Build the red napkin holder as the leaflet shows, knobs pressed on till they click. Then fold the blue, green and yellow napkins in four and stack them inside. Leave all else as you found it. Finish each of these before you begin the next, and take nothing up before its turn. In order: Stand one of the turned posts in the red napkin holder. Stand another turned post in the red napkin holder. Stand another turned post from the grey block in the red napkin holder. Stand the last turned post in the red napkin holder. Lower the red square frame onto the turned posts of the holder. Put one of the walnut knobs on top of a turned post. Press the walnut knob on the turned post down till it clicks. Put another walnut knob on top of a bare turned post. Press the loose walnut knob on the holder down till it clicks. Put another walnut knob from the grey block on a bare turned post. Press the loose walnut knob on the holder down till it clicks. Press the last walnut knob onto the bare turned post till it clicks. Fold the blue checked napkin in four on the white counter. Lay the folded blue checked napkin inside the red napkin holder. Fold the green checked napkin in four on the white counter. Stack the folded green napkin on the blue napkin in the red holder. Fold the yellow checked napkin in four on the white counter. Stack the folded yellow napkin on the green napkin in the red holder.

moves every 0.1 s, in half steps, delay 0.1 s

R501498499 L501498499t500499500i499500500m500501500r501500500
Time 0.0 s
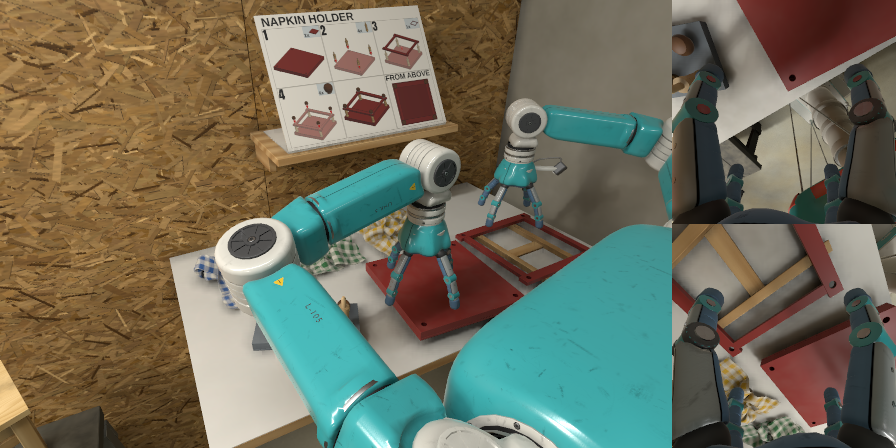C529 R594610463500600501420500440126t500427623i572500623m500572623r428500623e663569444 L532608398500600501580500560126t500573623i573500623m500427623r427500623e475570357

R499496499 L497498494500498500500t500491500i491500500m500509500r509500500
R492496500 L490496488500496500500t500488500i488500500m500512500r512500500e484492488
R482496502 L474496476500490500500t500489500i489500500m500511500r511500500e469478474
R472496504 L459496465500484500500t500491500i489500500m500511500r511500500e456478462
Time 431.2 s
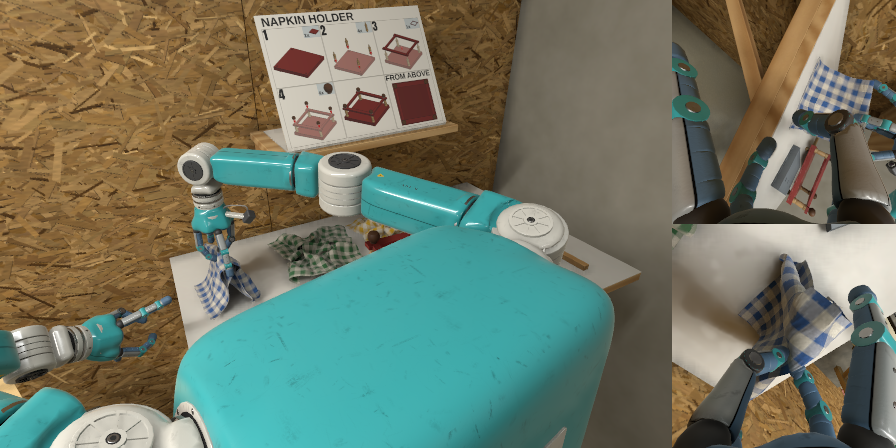C529 R432620445499600502412500452000t500498623i576500622m500511623r425500622e501572423 L400638408544548576443449565026t500520623i594500610m500480623r408500612e378565313

R519466491500502500500e527472527
R524468489e528476531
R525468488499504499500e528482526
R525468488
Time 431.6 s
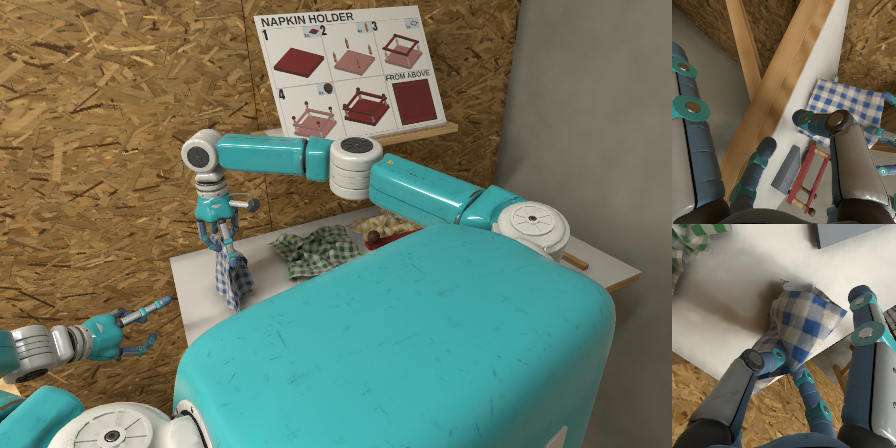C529 R436613443499600502412500453000t500498623i576500622m500511623r425500622e506567429 L400638408544548576443449565026t500520623i594500610m500480623r408500612e378565313

R525468488497502500500
R525468488497502500500
R525468488
R524468486500502500500
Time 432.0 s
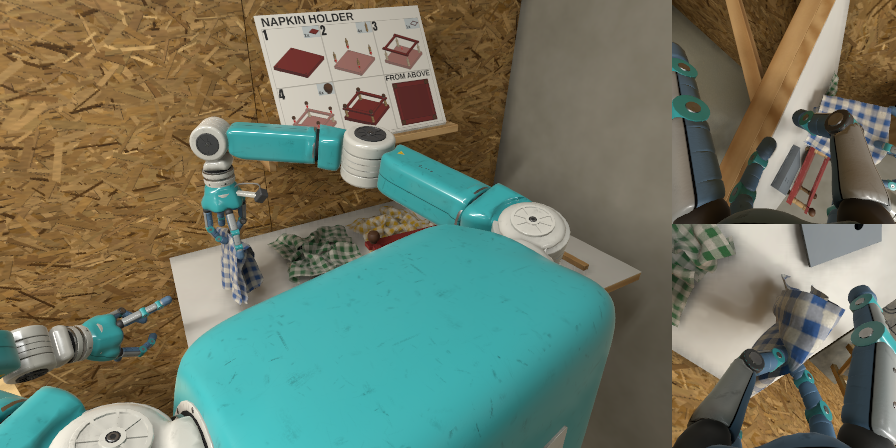C529 R441607441500600500411500455000t500498623i576500622m500511623r425500622e512564434 L400638408544548576443449565026t500520623i594500610m500480623r408500612e378565313

R521472489500504500500
R518478492
R514482494
R508488494
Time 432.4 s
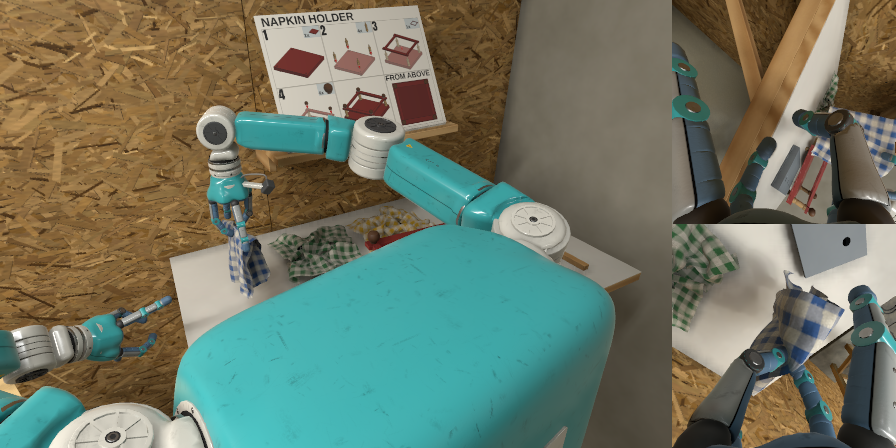C529 R445602439499600500410500456000t500498623i576500622m500511623r425500622e517560437 L400638408544548576443449565026t500520623i594500610m500480623r408500612e378565313

R506492497
hold
hold
hold
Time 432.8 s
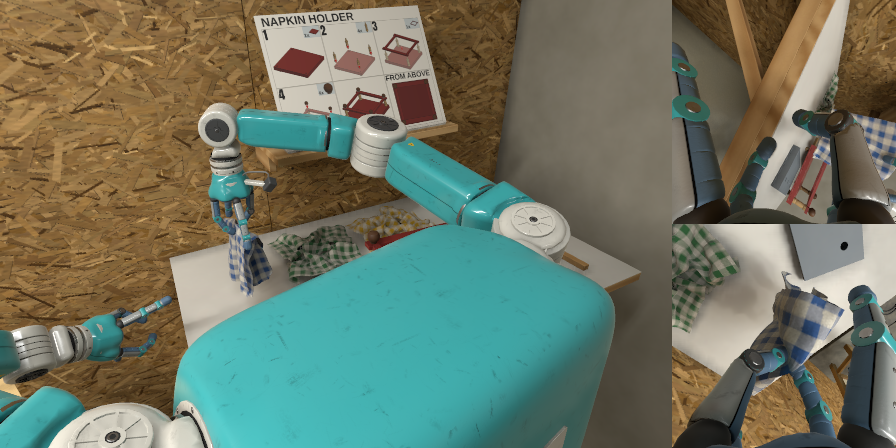C529 R446601439499600500410500456000t500498623i576500622m500511623r425500622e517560437 L400638408544548576443449565026t500520623i594500610m500480623r408500612e378565313

hold
hold
hold
Ri496500501r504500501
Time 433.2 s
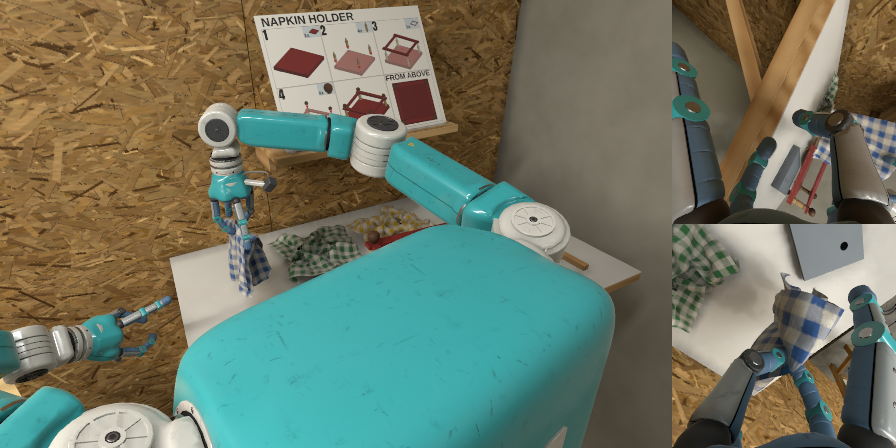C529 R445601439500600500410500456000t500498623i576500622m500511623r425500622e517560437 L400638408544548576443449565026t500520623i594500610m500480623r408500612e378565313

hold
Ri496500501
hold
hold
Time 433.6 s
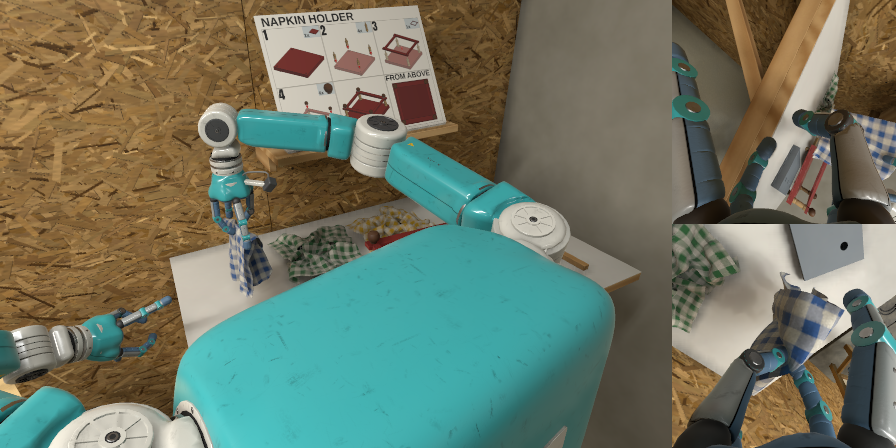C529 R445601439500600500410500456000t500498623i571500623m500511623r429500623e517560437 L400638408544548576443449565026t500520623i594500610m500480623r408500612e378565313

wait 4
R507494495
R515490495
R527482492
R538474489
R552466485
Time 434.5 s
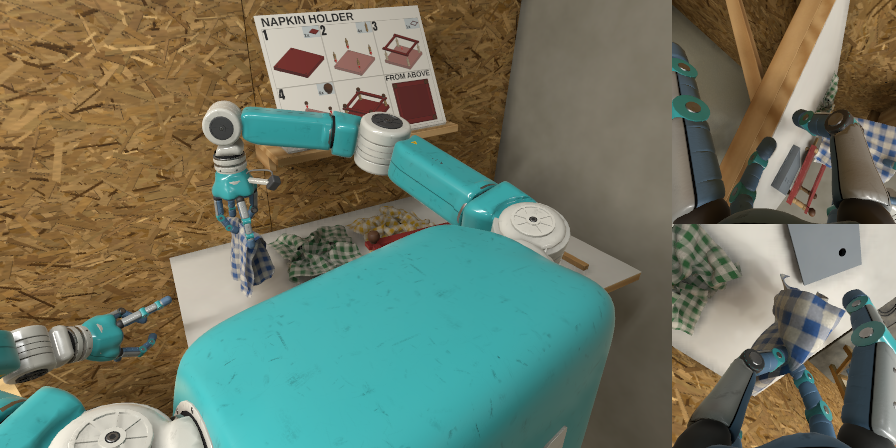C529 R449599438499600500410500456000t500498623i571500623m500511623r429500623e522558440 L400638408544548576443449565026t500520623i594500610m500480623r408500612e378565313

R561462481499502499500e552476523
R567458480e555472520
R568458479
R570460480
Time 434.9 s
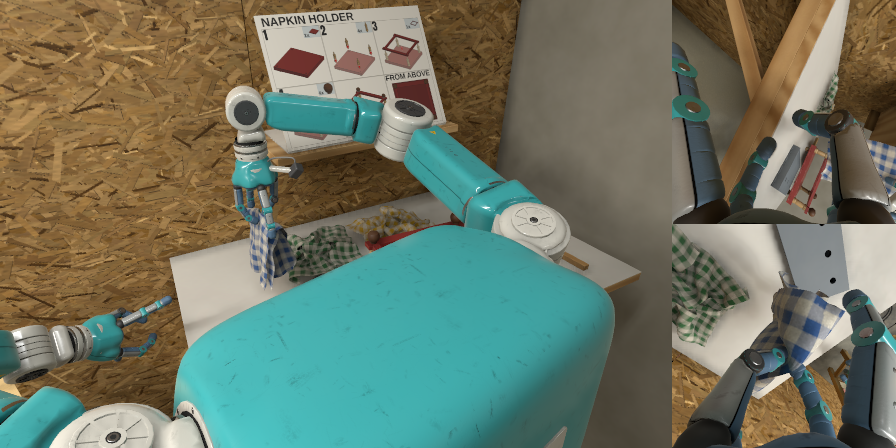C529 R461592434500600500410500457000t500498623i571500623m500511623r429500623e531554444 L400638408544548576443449565026t500520623i594500610m500480623r408500612e378565313

R572464484501500499500e561472513
R574468487e567462507
R577474487499502499500e570470507
R579480491
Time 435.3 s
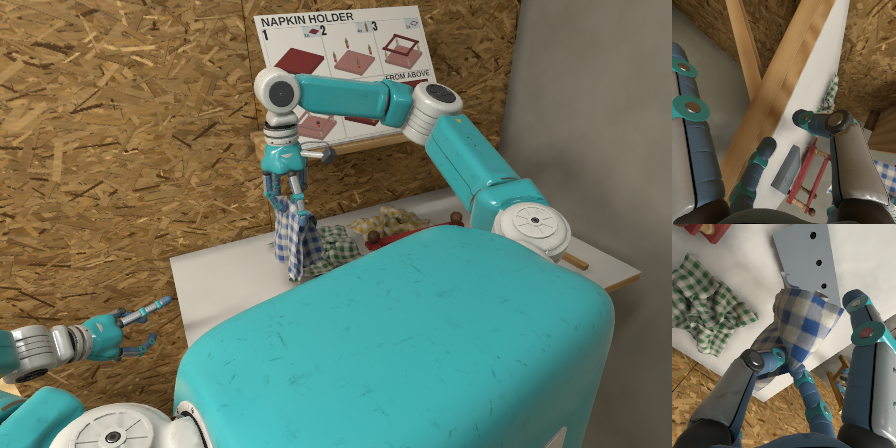C529 R478584431500600501410500457000t500498623i571500623m500511623r429500623e549547448 L400638408544548576443449565026t500520623i594500610m500480623r408500612e378565313

R579484494500502500500
R580486495500504500500
R582488494
R580488495499502499500
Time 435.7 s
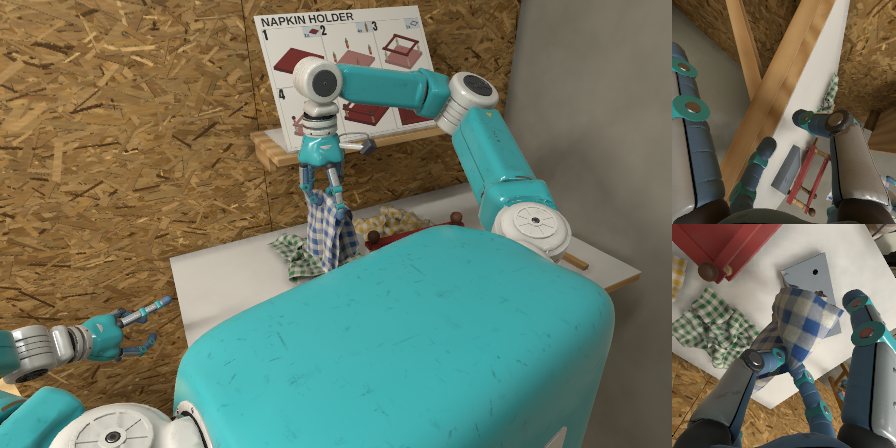C529 R495581429499600500409499459000t500498623i571500623m500511623r429500623e565546449 L400638408544548576443449565026t500520623i594500610m500480623r408500612e378565313

R582490497500502497500
R582488497501502499500
R581488498500502500500
R581490501
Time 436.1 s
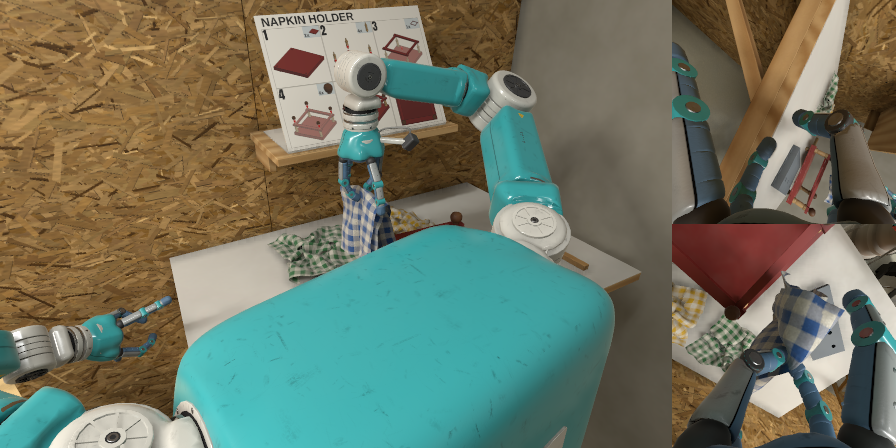C529 R511579429500600500408500460000t500498623i571500623m500511623r429500623e578546448 L400638408544548576443449565026t500520623i594500610m500480623r408500612e378565313

R579494505499502499500
R578496512
R577496517500502500500
R577496520
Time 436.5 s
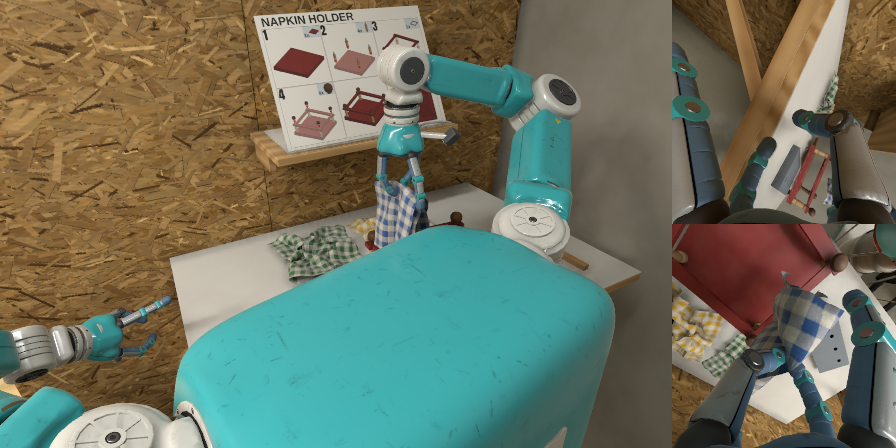C529 R528578431500600500408500462000t500498623i571500623m500511623r429500623e596548443 L400638408544548576443449565026t500520623i594500610m500480623r408500612e378565313

R577498522
R577500525500502500500
R577500525
R576498524
